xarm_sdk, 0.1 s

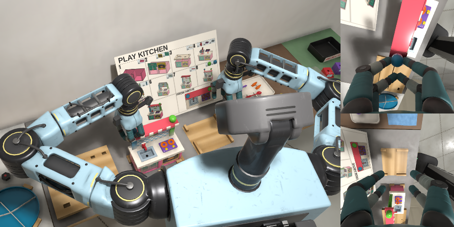R 453 -123 221, -1 0 -100, -96 -29 1, 51, tips 19 -34 130, 19 34 131, -19 34 131, -19 -34 131. L 386 212 186, 1 0 -100, -86 -50 -1, 18, tips 18 17 130, 19 -17 130, -19 -6 126, -19 6 126. Base. Camera -221 255 1109, 58 -16 -80, -18 -98 7
right.set_servo_cartesian([452.7, -123.3, 220.9, 179.6, 0.3, -73.1])
right.set_gripper_position(392)
right.move_thumb(18.6, -33.6, 130.5)
right.move_index(18.6, 34.1, 131.2)
right.move_middle(-18.6, 33.8, 130.8)
right.move_ring(-18.6, -33.9, 131.0)
left.set_servo_cartesian([385.7, 212.1, 186.1, -179.6, -0.2, -59.8])
left.set_gripper_position(134)
left.move_thumb(18.3, 16.6, 129.9)
left.move_index(18.6, -17.3, 130.4)
left.move_middle(-18.6, -5.8, 126.4)
left.move_ring(-18.6, 5.8, 126.4)
base.move(0.0, 0.0, 0.0)

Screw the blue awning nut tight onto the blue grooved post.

right.set_servo_cartesian([453.0, -123.5, 220.8, 179.6, 0.3, -73.1])
right.set_gripper_position(395)
right.move_thumb(18.6, -33.8, 130.5)
right.move_index(18.6, 35.0, 131.2)
right.move_middle(-18.6, 34.7, 130.8)
right.move_ring(-18.6, -34.7, 131.0)
left.set_servo_cartesian([397.5, 213.9, 185.5, -179.7, -0.3, -98.3])
left.set_gripper_position(20)
left.move_thumb(18.3, 3.2, 124.5)
left.move_index(18.6, 5.4, 120.6)
left.move_middle(-18.6, 3.3, 121.7)
left.move_ring(-18.6, -3.3, 121.7)
base.move(-0.2, 0.1, 0.0)
